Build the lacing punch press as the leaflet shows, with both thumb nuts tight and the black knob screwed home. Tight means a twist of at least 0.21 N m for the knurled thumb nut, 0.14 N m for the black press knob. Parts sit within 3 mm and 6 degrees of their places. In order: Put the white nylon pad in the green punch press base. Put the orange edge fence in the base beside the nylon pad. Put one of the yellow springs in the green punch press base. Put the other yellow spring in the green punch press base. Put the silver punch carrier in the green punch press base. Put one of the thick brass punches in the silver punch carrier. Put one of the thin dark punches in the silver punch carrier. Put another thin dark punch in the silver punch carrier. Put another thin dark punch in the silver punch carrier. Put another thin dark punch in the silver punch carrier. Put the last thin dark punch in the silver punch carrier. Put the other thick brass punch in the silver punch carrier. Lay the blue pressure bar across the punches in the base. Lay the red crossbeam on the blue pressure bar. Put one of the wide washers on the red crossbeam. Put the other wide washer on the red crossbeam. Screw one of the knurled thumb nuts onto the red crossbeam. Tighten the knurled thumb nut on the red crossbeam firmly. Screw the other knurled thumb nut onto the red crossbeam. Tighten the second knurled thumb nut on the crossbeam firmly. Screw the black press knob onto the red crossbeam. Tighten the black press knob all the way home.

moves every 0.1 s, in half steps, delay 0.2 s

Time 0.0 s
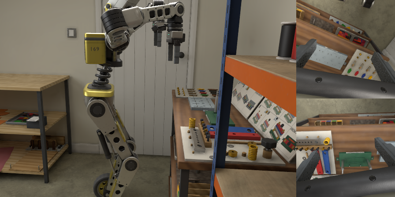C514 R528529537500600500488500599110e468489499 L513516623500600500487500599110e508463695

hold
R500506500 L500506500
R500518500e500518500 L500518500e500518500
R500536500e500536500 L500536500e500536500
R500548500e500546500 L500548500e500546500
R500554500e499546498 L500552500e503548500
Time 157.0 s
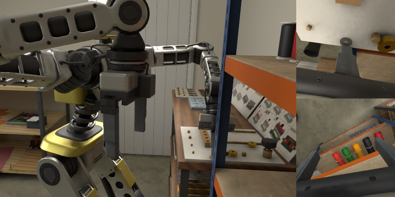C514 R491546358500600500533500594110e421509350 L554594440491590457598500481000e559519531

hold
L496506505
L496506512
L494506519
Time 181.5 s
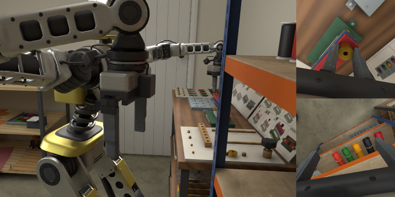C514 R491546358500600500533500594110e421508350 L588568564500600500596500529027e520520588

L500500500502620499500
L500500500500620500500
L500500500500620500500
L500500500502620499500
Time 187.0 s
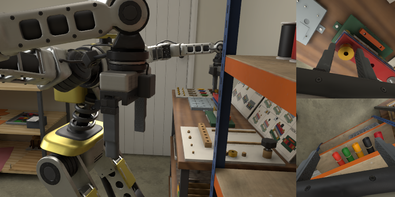C514 R491546358500600500533500594110e420507351 L588568564500600500545500411040e520521588

Re501500502 L500500500500380500500e500494500
L500500500500380500500
L500498500500380500500
L497500500498380501500
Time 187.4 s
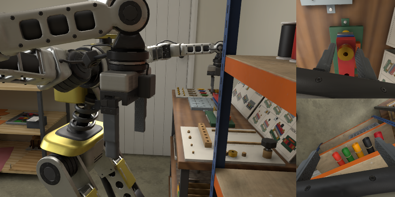C514 R491547358500600500533500594110e420507351 L588568564500600500597500478040e520520588

L500500500500384500500
L500500500500406500500
L502500499500432500460
L500500500500462500500
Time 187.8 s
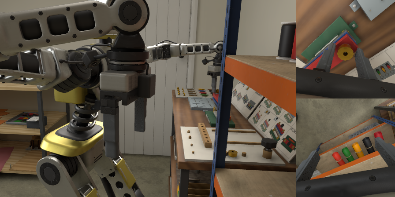C514 R491546358500600500533500594110e420507351 L588568564500600500581500559040e520520588

hold
hold
L501500502500504500500
L501500502500524500500
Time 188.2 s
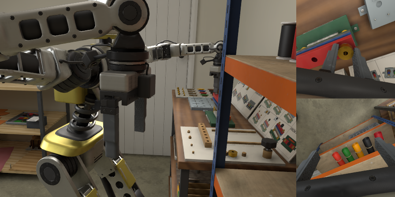C514 R491546358500600500533500594110e420507351 L588568564500600500565500576028e520520588

L501500502500552500500
L501500502500584500500
L501500502500608500500
L500500500500618500500
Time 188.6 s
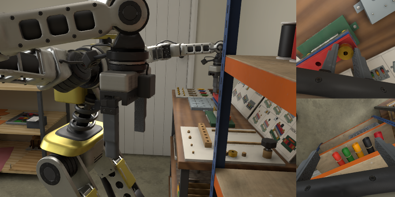C514 R491546358500600500533500594110e420507351 L588568564500600500582500557028e520521588

Re501500502 L500500500500620500500e498494501
L500500500500620500500
L500500500500620500500
L500500500500620500500
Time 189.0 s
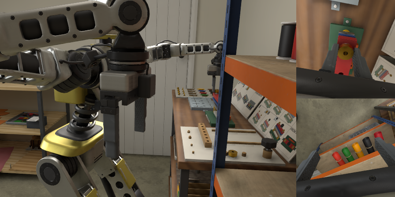C514 R491547358500600500533500594110e420507351 L588568564500600500597500475028e520520588

L500500500500620500500
L500500500500620500500
L500500500500620500500
L498500501500620500500
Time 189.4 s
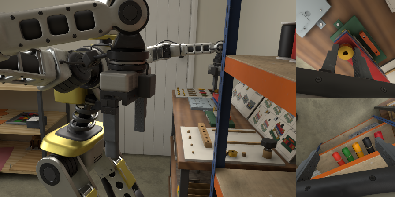C514 R491546358500600500533500594110e420507351 L588568564500600500541500409028e520520588

L498500501500620500500
L498500501500620500500e497496500
L500500503500620500500
L501500502500620500500
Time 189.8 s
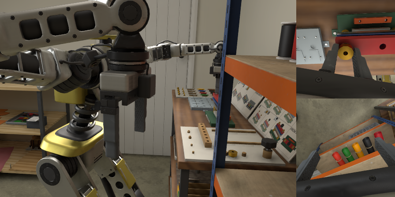C514 R491546358500600500533500594110e420507351 L588568564500600500456500410028e520521588

L501500502500620500500
L501500502500620500500
L500502500500618500500
L500502500500618500500
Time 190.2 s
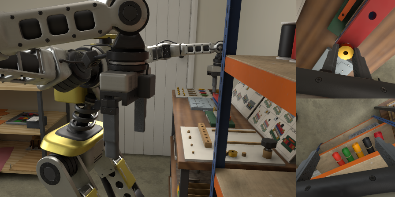C514 R491547358500600500533500594110e420506351 L588568564500600500402500478027e520520588

L500502500500620500500
L500502500500620500500
L500502500500620500500
Re501500502 L500502500500620500500e498494501
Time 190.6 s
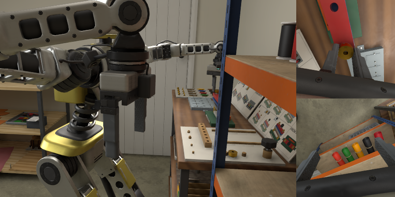C514 R491547358500600500533500594110e420506351 L588568564500600500421500561027e520521588

Re502506499 L500502500500616500500
L498500501500596500500
L498500501500570500500
L498500501500538500500
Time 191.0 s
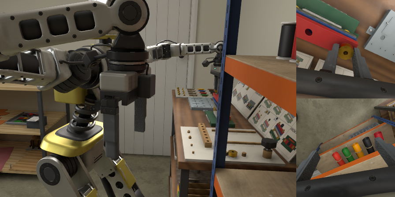C514 R491547358500600500533500594110e420507351 L588568564500600500494500600027e520520588

hold
hold
L498500501500500500513
hold
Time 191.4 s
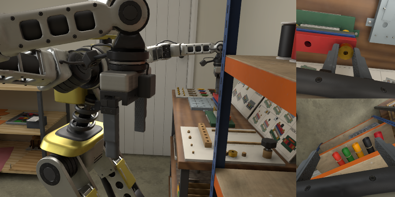C514 R491546358500600500533500594110e421507351 L588568564500600500518500598027e520520588

hold
L502500499
L502500499500494500500
L500500500500474500500
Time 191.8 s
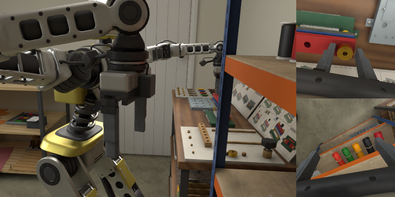C514 R491546358500600500533500594110e421507351 L587568564500600500518500598040e520520588

L500500500500448500500
L500500500500418500500
L500500500500394500500
L500500500500384500500
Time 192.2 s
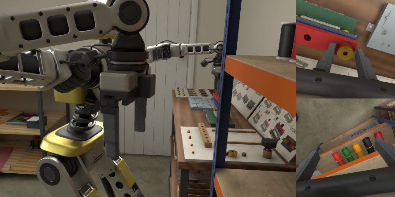C514 R491546358500600500533500594110e421507351 L588568564500600500491500600040e520520588

L501500502499380498500
L500500500499380498500
L500500500500380500500e499496498
L500500500500380500500
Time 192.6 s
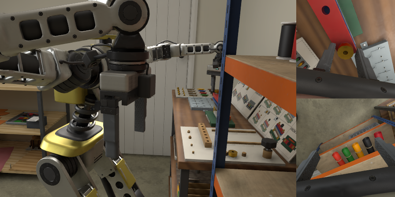C514 R491546358500600500533500594110e421507351 L588568564500600500419500558040e520521588

L502500499500380500500
L500500500500382500500
L500500500500382500500
L500500500499380498500
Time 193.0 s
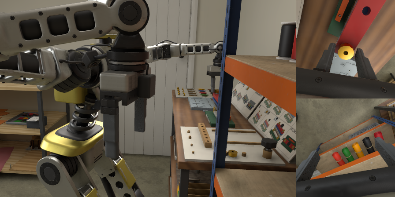C514 R491547358500600500533500594110e420507351 L588568564500600500403500474040e520520588

L500500500500380500500
L500500500500380500500
Re501500502 L500500500500380500500e498494501
L500500500500380500500
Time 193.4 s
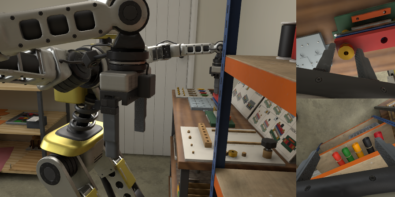C514 R491546358500600500533500594110e420507351 L588568564500600500459500409040e520521588

L500498500500380500500
L498502501500382500500
L500500500500382500500
L500500500500380500500
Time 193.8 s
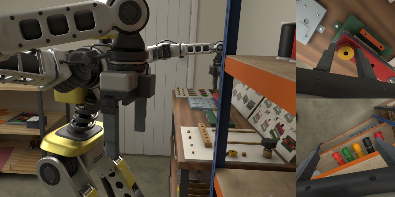C514 R491546358500600500533500594110e420507351 L588568564500600500545500411040e520520588

L500500500500380500500
L500500500500380500500
L500500500500380500500
L500500500500380500500e499496498
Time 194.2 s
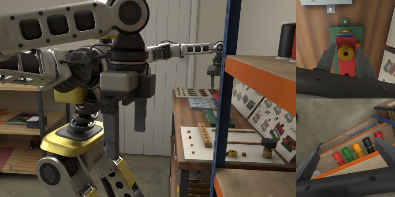C514 R491546358500600500533500594110e420507351 L588568564500600500597500478040e520521588

L500500500500384500500
L500500500500406500500
L500500500500432500460
L500500500500462500500
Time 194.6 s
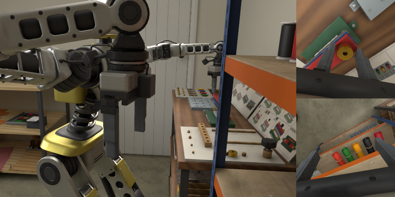C514 R491547358500600500533500594110e420506351 L588568564500600500581500559040e520520588

L500500500
hold
L501500502500504500500
L501500502500526500500
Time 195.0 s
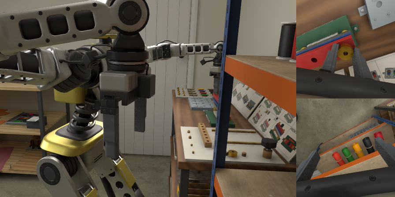C514 R491547358500600500533500594110e420507351 L588568564500600500565500576028e520520588

L501500502500552500500
L501500502500582500500
L500500500500606500500
L500500500500618500500
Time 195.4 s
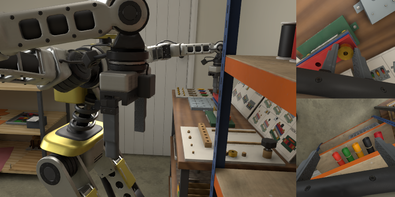C514 R491546358500600500533500594110e420507351 L588568564500600500582500557028e520520588

L500500500500620500500
Re501500502 L500500500500620500500e500494500
L500500500500620500500
L500500500500620500500
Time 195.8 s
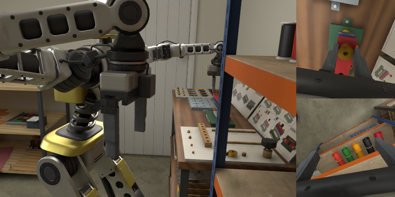C514 R491546358500600500533500594110e420507351 L588568564500600500597500475028e520521588

L500500500500620500500
L500500500500620500500
L498500501500620500500
L498500501500620500500
